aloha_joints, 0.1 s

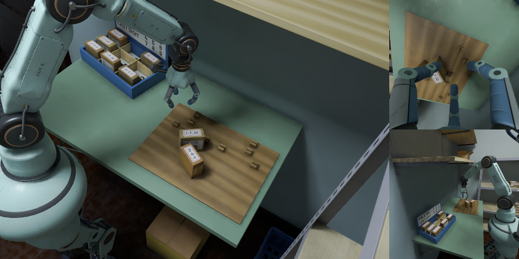R joints 31 22 104 4 50 -23, 411 -245 186, 0 0 -100, 99 -17 0, 58, tips 0 -37 146, 32 18 147, -32 19 147. Torso joints 310. Base. Camera -302 -671 1047, 57 28 -78, 53 -85 8
[0.541, 0.376, 1.810, 0.065, 0.877, -0.409, 0.41, 0.000, -0.037, 0.146, 0.032, 0.018, 0.147, -0.032, 0.019, 0.147, 0.310, 0.000, 0.000, 0.000]

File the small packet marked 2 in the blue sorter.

[0.609, 0.405, 1.769, 0.060, 0.888, -0.343, 0.40, 0.000, -0.037, 0.146, 0.032, 0.018, 0.147, -0.032, 0.019, 0.147, 0.310, 0.000, 0.000, 0.000]
